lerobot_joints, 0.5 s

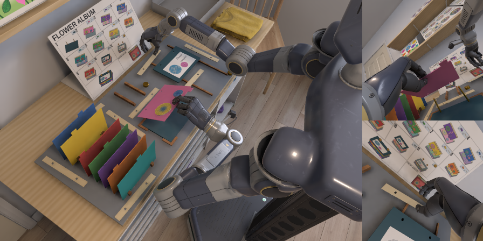R joints 8 59 -10 38 15 -60 -10, 735 -229 75, 0 0 -100, 99 11 0, 30, tips 15 24 124, 24 69 125, 6 69 125, -10 40 66, -22 39 60. L joints 26 42 -125 100 -69 -101 102, 447 7 154, 93 -1 -37, -37 0 -93, 0, tips 15 -41 123, 23 -51 125, 7 -51 124, -10 -42 56, -22 -42 51. Torso joints 601. Base. Camera 161 547 941, 24 -51 -83, -85 -53 7
{"right_j1.pos": 8.3, "right_j2.pos": 59.2, "right_j3.pos": -10.1, "right_j4.pos": 37.6, "right_j5.pos": 14.9, "right_j6.pos": -59.5, "right_j7.pos": -10.1, "right_grip.pos": 31, "right_thumb_x.pos": 15.1, "right_thumb_y.pos": 24.4, "right_thumb_z.pos": 124.4, "right_index_x.pos": 23.7, "right_index_y.pos": 69.4, "right_index_z.pos": 125.0, "right_middle_x.pos": 6.1, "right_middle_y.pos": 69.2, "right_middle_z.pos": 125.1, "right_ring_x.pos": -9.8, "right_ring_y.pos": 40.3, "right_ring_z.pos": 66.1, "right_little_x.pos": -21.6, "right_little_y.pos": 38.7, "right_little_z.pos": 59.9, "left_j1.pos": 25.5, "left_j2.pos": 42.1, "left_j3.pos": -125.0, "left_j4.pos": 99.8, "left_j5.pos": -68.6, "left_j6.pos": -100.8, "left_j7.pos": 102.5, "left_grip.pos": 0, "left_thumb_x.pos": 15.2, "left_thumb_y.pos": -40.8, "left_thumb_z.pos": 123.3, "left_index_x.pos": 22.8, "left_index_y.pos": -51.2, "left_index_z.pos": 125.5, "left_middle_x.pos": 6.6, "left_middle_y.pos": -51.3, "left_middle_z.pos": 124.2, "left_ring_x.pos": -10.3, "left_ring_y.pos": -42.2, "left_ring_z.pos": 56.1, "left_little_x.pos": -21.8, "left_little_y.pos": -41.6, "left_little_z.pos": 50.8, "t1.pos": 601.0, "forward.pos": 0.0, "left.pos": 0.0, "turn_left.pos": 0.0}

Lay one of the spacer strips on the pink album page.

{"right_j1.pos": 8.3, "right_j2.pos": 59.2, "right_j3.pos": -10.1, "right_j4.pos": 37.5, "right_j5.pos": 14.9, "right_j6.pos": -59.3, "right_j7.pos": -10.1, "right_grip.pos": 31, "right_thumb_x.pos": 15.2, "right_thumb_y.pos": 24.1, "right_thumb_z.pos": 124.4, "right_index_x.pos": 23.9, "right_index_y.pos": 70.0, "right_index_z.pos": 125.5, "right_middle_x.pos": 6.0, "right_middle_y.pos": 68.8, "right_middle_z.pos": 125.2, "right_ring_x.pos": -9.8, "right_ring_y.pos": 40.5, "right_ring_z.pos": 66.1, "right_little_x.pos": -20.5, "right_little_y.pos": 38.7, "right_little_z.pos": 60.0, "left_j1.pos": 24.3, "left_j2.pos": 31.4, "left_j3.pos": -124.5, "left_j4.pos": 83.2, "left_j5.pos": -87.8, "left_j6.pos": -102.6, "left_j7.pos": 109.8, "left_grip.pos": 0, "left_thumb_x.pos": 20.4, "left_thumb_y.pos": -75.3, "left_thumb_z.pos": 103.4, "left_index_x.pos": 18.4, "left_index_y.pos": -31.1, "left_index_z.pos": 115.2, "left_middle_x.pos": 4.3, "left_middle_y.pos": -35.1, "left_middle_z.pos": 114.1, "left_ring_x.pos": -10.1, "left_ring_y.pos": -42.1, "left_ring_z.pos": 56.4, "left_little_x.pos": -21.0, "left_little_y.pos": -40.8, "left_little_z.pos": 51.4, "t1.pos": 601.9, "forward.pos": 0.0, "left.pos": 0.1, "turn_left.pos": 0.0}
